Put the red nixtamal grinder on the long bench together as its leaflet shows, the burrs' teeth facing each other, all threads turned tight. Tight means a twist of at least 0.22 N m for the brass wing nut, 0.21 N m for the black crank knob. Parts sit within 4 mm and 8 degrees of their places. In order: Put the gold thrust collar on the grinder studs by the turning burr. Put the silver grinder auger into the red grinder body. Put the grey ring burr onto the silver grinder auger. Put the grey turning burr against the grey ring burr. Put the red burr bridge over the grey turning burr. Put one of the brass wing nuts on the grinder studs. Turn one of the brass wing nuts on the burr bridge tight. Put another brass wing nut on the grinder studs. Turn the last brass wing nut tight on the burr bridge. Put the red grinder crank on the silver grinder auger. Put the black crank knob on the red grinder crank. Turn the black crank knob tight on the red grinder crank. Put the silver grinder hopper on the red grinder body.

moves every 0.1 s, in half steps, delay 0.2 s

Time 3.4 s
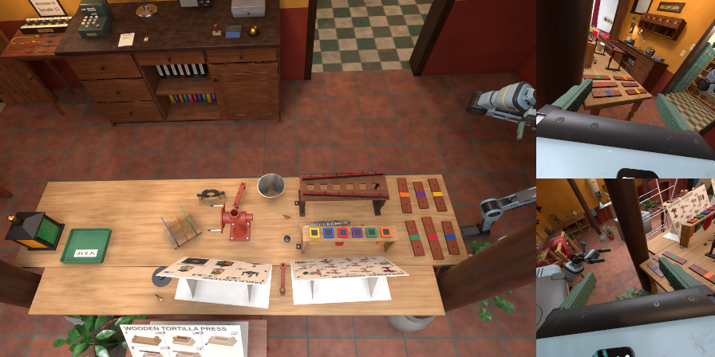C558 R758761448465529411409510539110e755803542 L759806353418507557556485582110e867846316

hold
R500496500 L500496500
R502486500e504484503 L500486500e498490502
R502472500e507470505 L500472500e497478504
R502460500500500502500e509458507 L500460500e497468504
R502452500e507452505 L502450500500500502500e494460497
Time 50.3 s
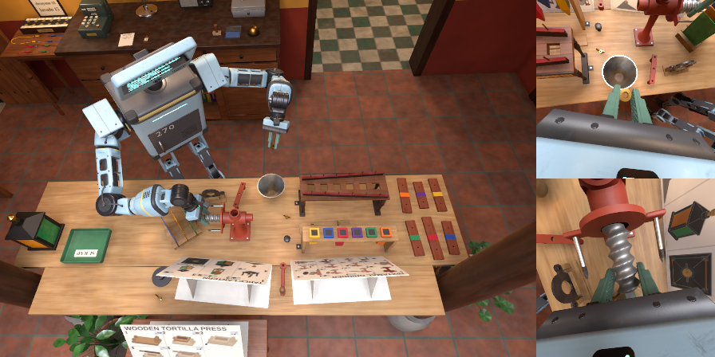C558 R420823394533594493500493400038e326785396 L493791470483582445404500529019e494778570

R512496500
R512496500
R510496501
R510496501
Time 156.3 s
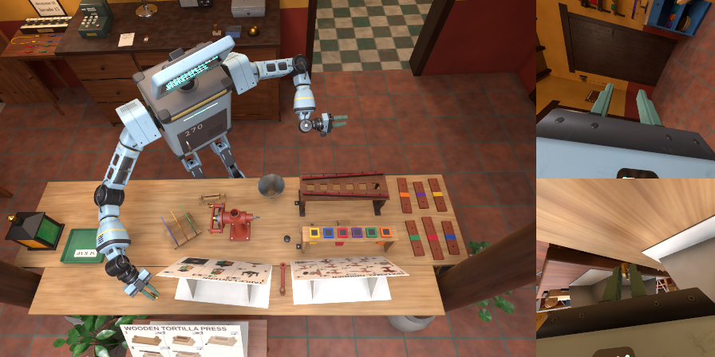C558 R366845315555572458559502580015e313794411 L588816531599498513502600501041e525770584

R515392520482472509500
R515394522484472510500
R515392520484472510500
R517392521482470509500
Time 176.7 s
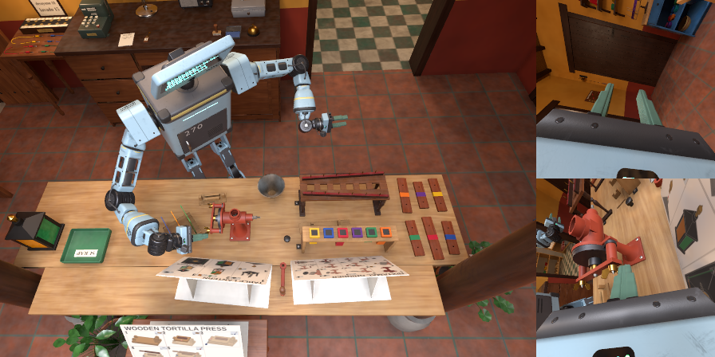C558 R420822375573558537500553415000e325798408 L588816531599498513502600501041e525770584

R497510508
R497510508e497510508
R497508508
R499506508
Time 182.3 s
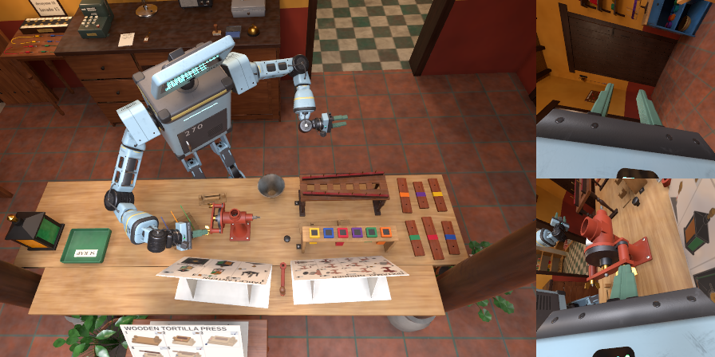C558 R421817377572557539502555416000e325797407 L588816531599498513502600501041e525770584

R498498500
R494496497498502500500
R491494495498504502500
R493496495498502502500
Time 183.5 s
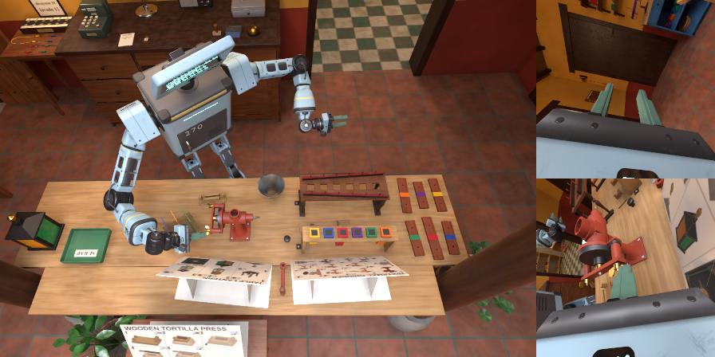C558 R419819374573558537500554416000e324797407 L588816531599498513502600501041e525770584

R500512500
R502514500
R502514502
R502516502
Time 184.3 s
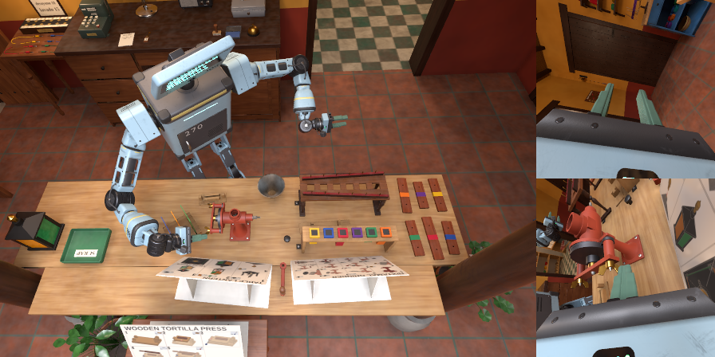C558 R419824374573558537500554416000e325798408 L588816531599498513502600501041e525771584

R503510509
R502508510
R500506510
R499506510
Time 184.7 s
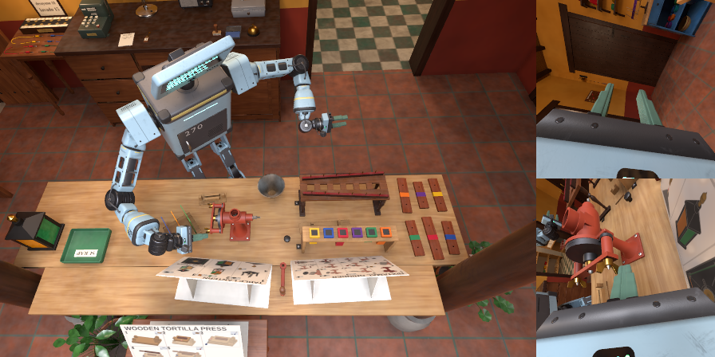C558 R420826376573558537500553415000e324799409 L588816531599498513502600501041e525770584

R498504512
R500502512
R500502512
R500502512
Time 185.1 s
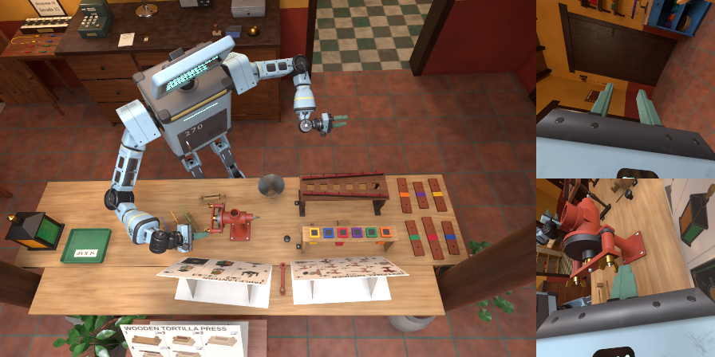C558 R419827378573558537500553415000e323800410 L588816531599498513502600501041e525770584

R500500512
R500498512
R500498512
R502498514
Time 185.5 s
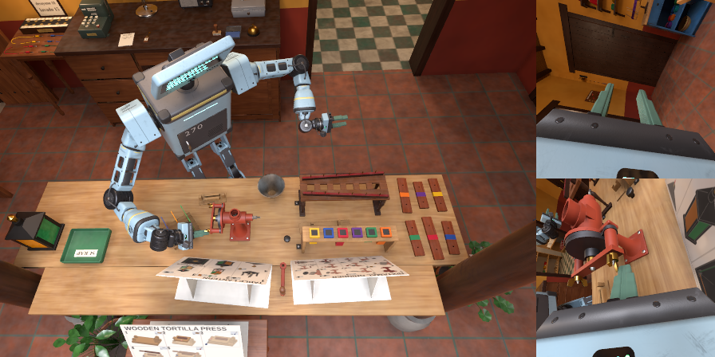C558 R419827381573558537500553415000e321800411 L588816531599498513502600501041e525770584

R502496514
R502494514
R502492510
R503492509
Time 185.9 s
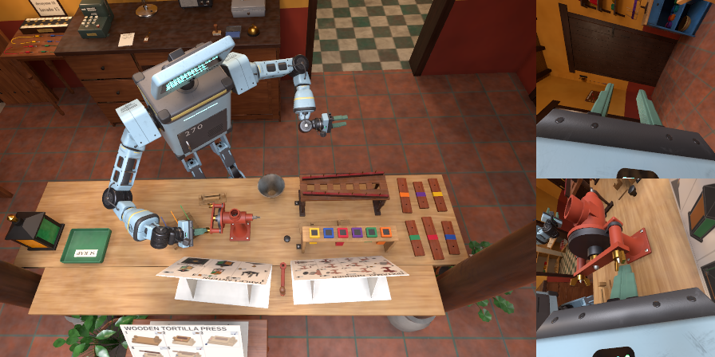C558 R420826383573558537500553416000e320800411 L588816531599498513502600501041e525770584

R503490509
R503488509
R503488507
R503488505
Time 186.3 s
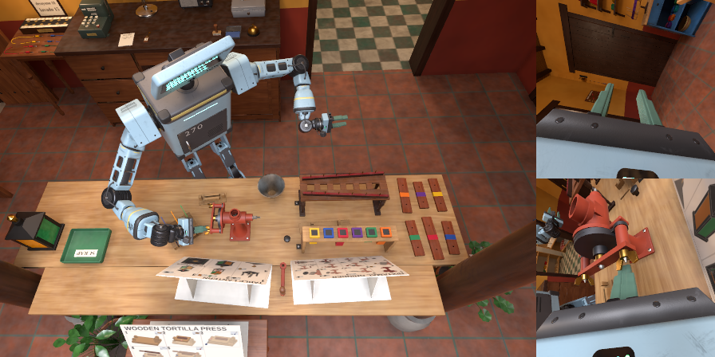C558 R420825385572558537500553416000e319799412 L588816531599498513502600501041e525770584

R503486505
R504486503
R504486503
R504486501
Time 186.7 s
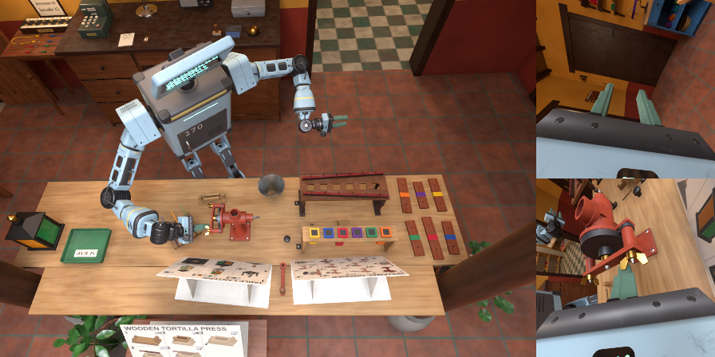C558 R420822386572558537500553415000e319799411 L588816531599498513502600501041e525770584

R504488499
R505488497
R503486496
R505484497
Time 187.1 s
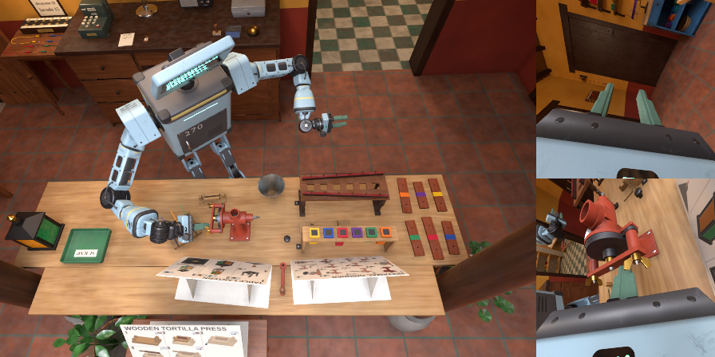C558 R420820386572558537500554416000e319798411 L588816531599498513502600501041e525770584

R505482495
R505482493
R503488490
R504488488
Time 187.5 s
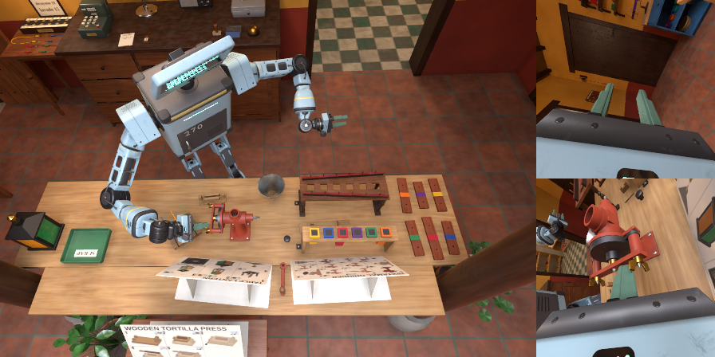C558 R421818385572558537500554416000e319797410 L588816531599498513502600501041e525770584

R502488488
R500494490
R500494488
R500496484
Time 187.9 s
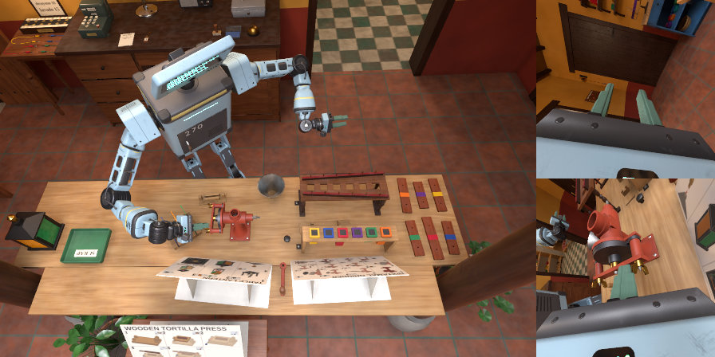C558 R421815384572558537501554416000e320797409 L588816531599498513502600501041e525770584

R499498482
R499500480
R499502478
R500504476
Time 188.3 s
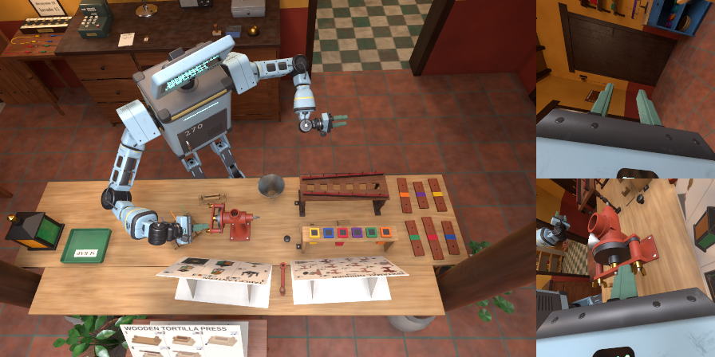C558 R421815383572558538501554416000e321796408 L588816531599498513502600501041e525771584

R500506474
R500510472
R501502496500500500500
hold
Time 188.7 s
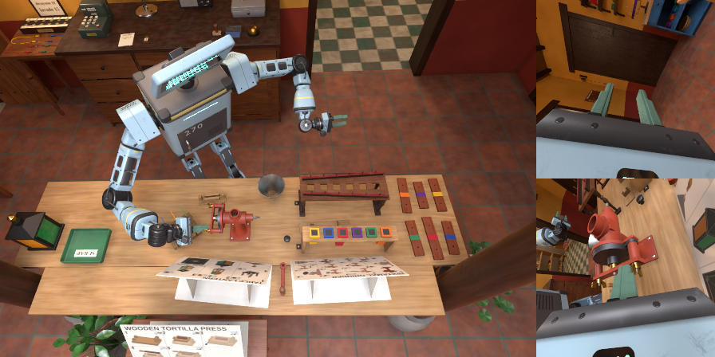C558 R421815382572557539502555416000e323796408 L588816531599498513502600501041e525770584

hold
R500502498
hold
hold
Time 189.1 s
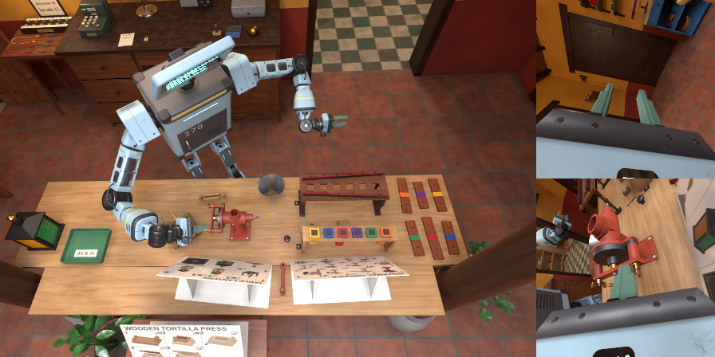C558 R421815382572557540502555416000e323796407 L588816531599498513502600501041e525771584

R499504492498504500500
R498504488496506501500
R496506483
R497508479
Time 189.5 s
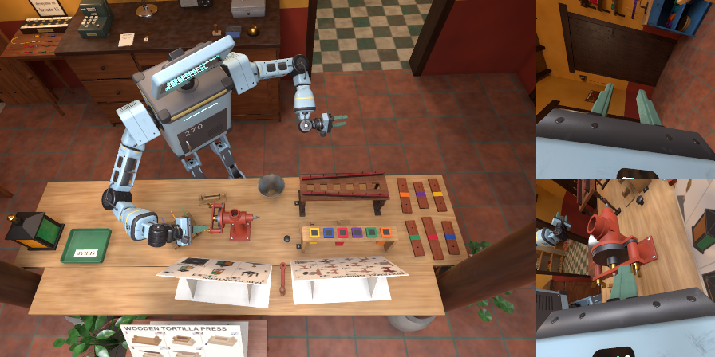C558 R422815382573557538501554416000e322796408 L588816531599498513502600501041e525770584

hold
hold
hold
R484492483 L498494475493500507500
R470474487 L495490453481500517500
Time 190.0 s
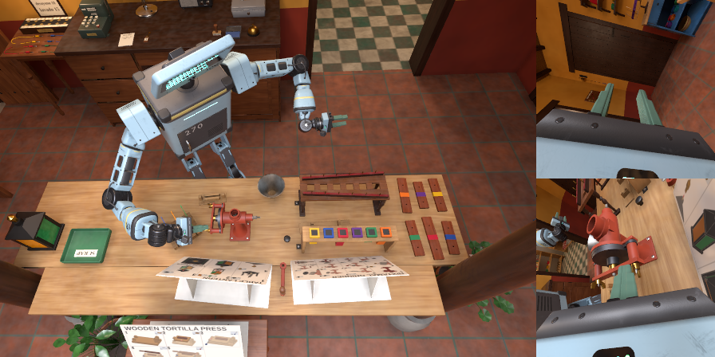C558 R422815382572557538501554416000e323796408 L588816531599498513502600501041e525770584

R454456481 L489482428472498526500
R451452487500500500526 L485478415465498533500
R448458510 L486478407460498536500
R446470538500500500538 L484478403458500538500
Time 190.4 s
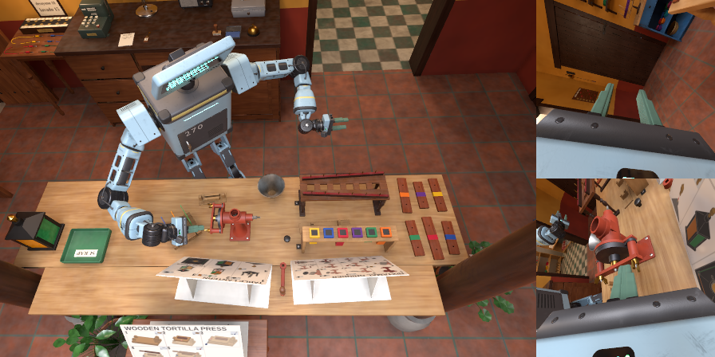C558 R416810379573558537500553415000e318793407 L587814522599511513491599489041e526771582

R445486556 L481476398458500538500
R450496561 L481474396458498538500
R464500549 L481474396458498538500
R479500533 L481474396458500538500
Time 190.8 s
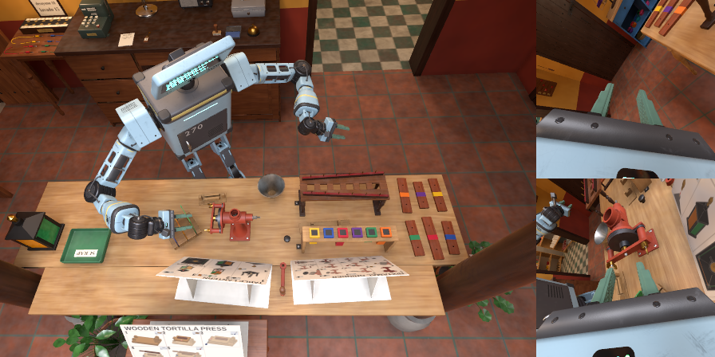C558 R405803385573558536500553415040e305786412 L584809502591541506465585460041e528774574

R490500515 L481474396458500538500
L479472396458498538500
L480470394458498538500
R500500500 L479470396460500536500
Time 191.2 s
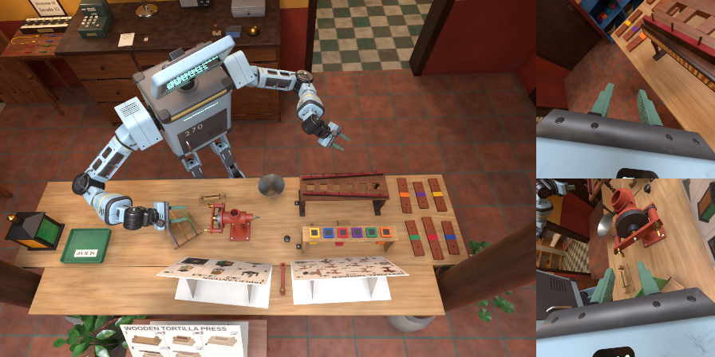C558 R399803393573558536500553415040e296781416 L580804480576565491445556438041e531779560

L480470404462500535500
L482474416467500529500
L487480439475500520500
L492488462484500514500
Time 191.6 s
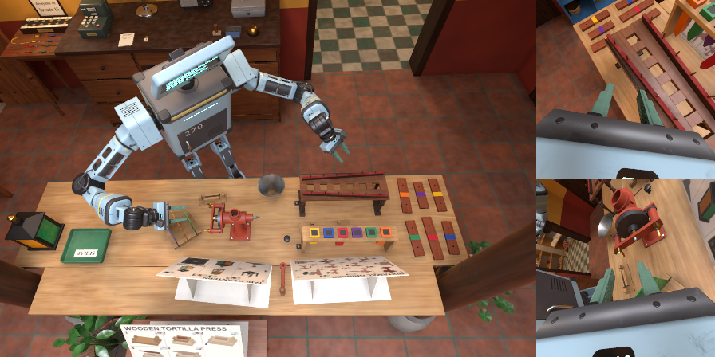C558 R399803393573558536500553415040e296781416 L575797458556578471436518426041e531781544

L497494481491500507500
hold
hold
hold
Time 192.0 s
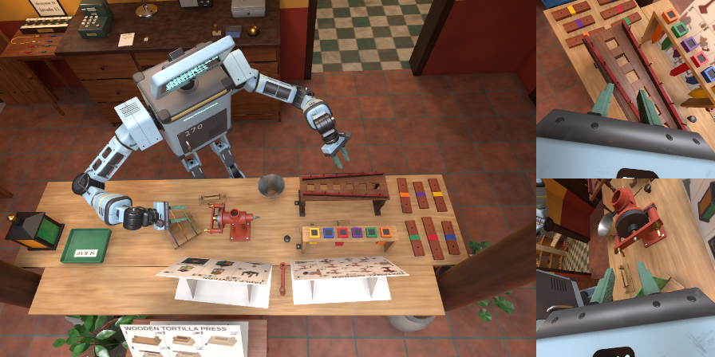C558 R399803393573558536500553415040e296781416 L573794448546579460435500424041e530782538

B500500499
B500500493
B500500482
B499501468
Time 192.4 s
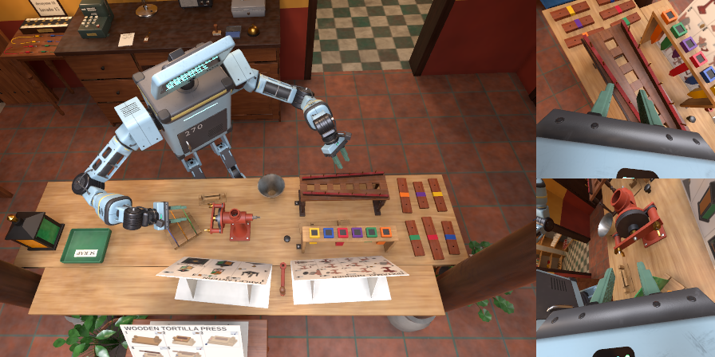C558 R399803393573558536500553415040e296781416 L573795448546579460434500425041e530782538

B499501456
B499501445
B499501436
B499501430
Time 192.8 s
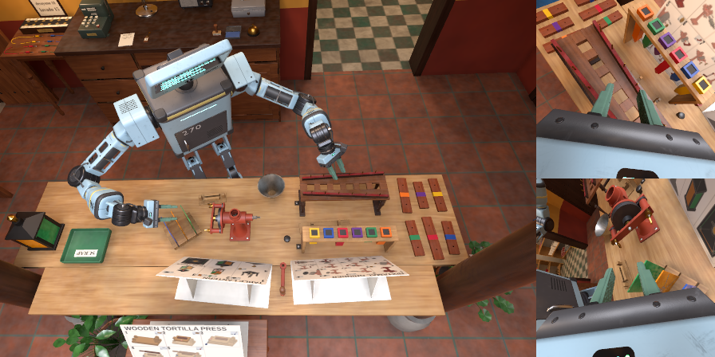C558 R386803394576558528491553416040e288781426 L565795430542579455427500432041e532782527

B499501426
B499501424
B499501424
B499501428
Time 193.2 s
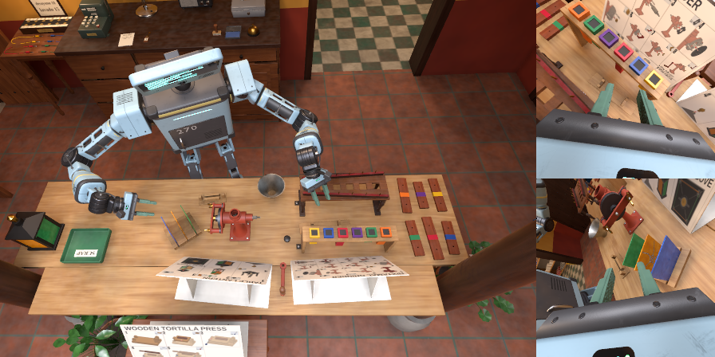C558 R361803400581558511473553420040e272781450 L543795397532579447414500449041e531782500

B499501434
B499501441
B499501451
B499500463
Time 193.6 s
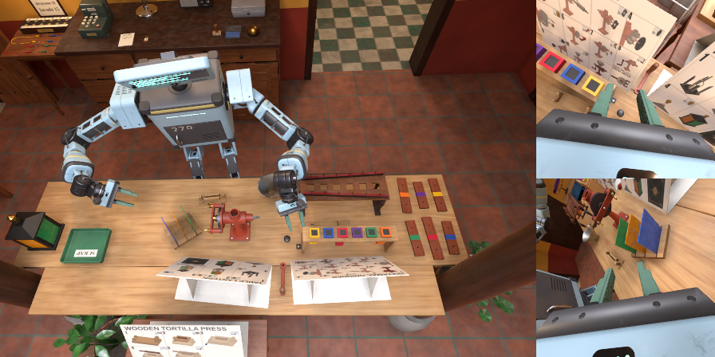C558 R337803410581558494457553427040e261781480 L515795370520579442405500468041e525782472

B499500475
B500500488
hold
hold
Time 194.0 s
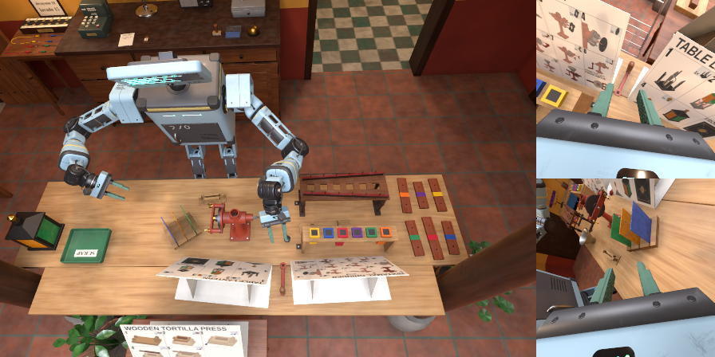C558 R327803417580558486450553432040e258781497 L500795359514579440403500478041e519782458

hold
hold
hold
Le510486503
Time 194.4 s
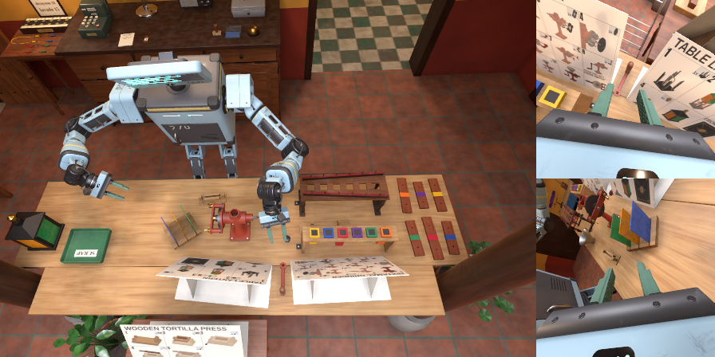C558 R327803417580558486450553432040e257781497 L500795359514579440403500478041e518782457

Le519470505
Le523460506
L502500500e521460507
Le519460507
